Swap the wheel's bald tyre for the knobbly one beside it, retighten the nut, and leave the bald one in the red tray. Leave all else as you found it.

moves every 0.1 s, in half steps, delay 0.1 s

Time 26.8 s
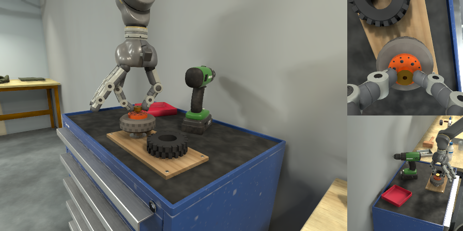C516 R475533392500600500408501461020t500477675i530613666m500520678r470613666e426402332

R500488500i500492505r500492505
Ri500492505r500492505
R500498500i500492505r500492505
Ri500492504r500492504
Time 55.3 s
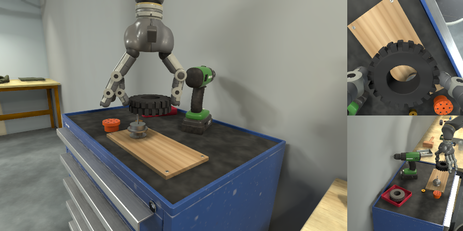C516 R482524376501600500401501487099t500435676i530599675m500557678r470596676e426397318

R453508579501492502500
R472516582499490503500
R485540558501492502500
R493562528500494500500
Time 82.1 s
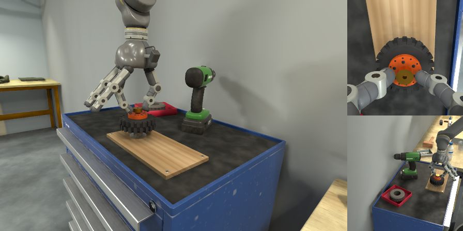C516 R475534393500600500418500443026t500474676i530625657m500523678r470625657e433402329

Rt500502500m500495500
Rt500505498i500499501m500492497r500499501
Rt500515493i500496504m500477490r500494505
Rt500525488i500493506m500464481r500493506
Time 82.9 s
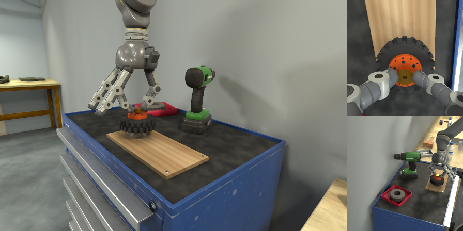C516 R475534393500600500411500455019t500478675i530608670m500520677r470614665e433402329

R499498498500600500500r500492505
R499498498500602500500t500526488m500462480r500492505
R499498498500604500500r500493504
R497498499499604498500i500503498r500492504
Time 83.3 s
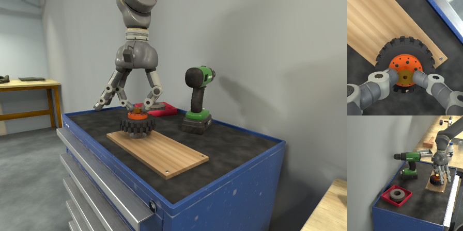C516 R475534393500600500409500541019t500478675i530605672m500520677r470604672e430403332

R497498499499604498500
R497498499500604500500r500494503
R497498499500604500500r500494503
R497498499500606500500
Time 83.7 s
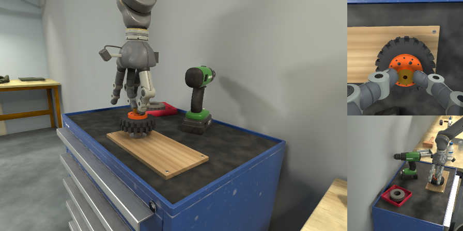C516 R475535392500600500456500590019t500478675i530605672m500520677r470598675e426403334

R498498501500598500500e474504515
R498498501500584500500
R498498501499574498500
R498498501500572500500
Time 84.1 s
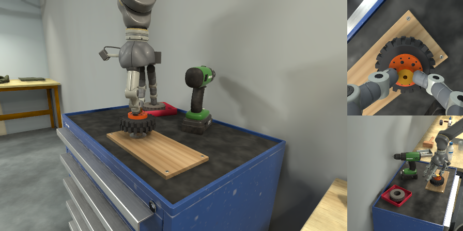C516 R475535392500600500522500598019t500478675i530605672m500520677r470595676e421404337

R498496501500554500500
R498498501500524500500t500523490i500502498m500465483
R498498501t500526489m500462480
hold
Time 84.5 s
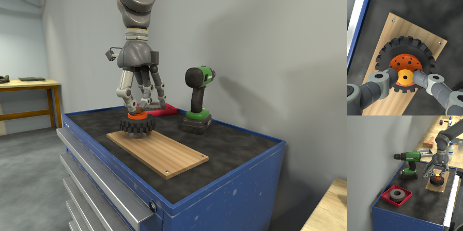C516 R475534392500600500545500589020t500478675i530603673m500520677r470595677e420404338

R500500500
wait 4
R500498500t500518493i500505497m500472488
R500496500t500505498i500502499m500491497
Rt500499500i500501500m500501500
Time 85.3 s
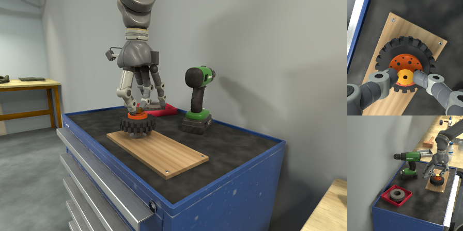C516 R475534392500600500544500590020t500477675i530602674m500521677r470595677e420404338

R498494501t500498500m500502500
R498486501t500497500m500503500
R500474500t500496500m500503500r500502499
R502458499t500487500i500512492m500512500r500516491
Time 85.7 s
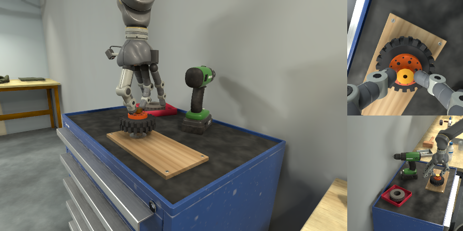C516 R475532393500600500544500590026t500475676i530602674m500524678r470595677e419403336

R499446498t500479500i500517488m500520500r500522487
R499436498t500480500m500520500r500523485
R500434500i500511492r500515489
R500442500i500508493r500509493
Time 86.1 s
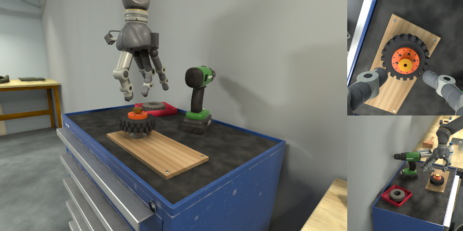C516 R475520392500600501544499590063t500456676i530617664m500543678r470617663e418400328

R500458500i500506495r500505496
R501478502i500504496r500503497
R500492500i500505496
R500500500r500501499
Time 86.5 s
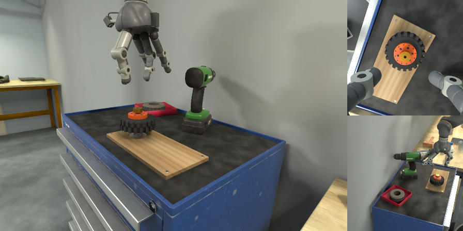C516 R475512392500600500545500590071t500452676i530622659m500546678r470623658e417398326

hold
Ri500501499
hold
hold
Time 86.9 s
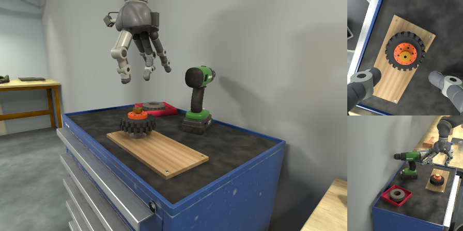C516 R475512392500600500545500590071t500452676i530625657m500546678r470625657e417398326

hold
hold
hold
hold
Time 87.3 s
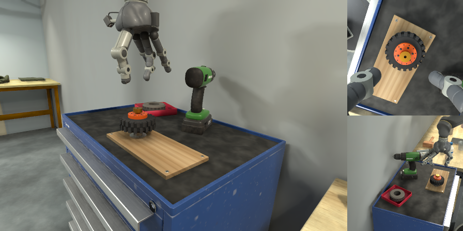C516 R475512392500600500545500590071t500452676i530625657m500546678r470625657e417398326

hold
hold
hold
hold
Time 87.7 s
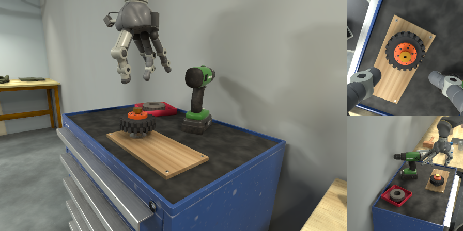C516 R475512392500600500545500590071t500452676i530625657m500546678r470625657e417398326

done
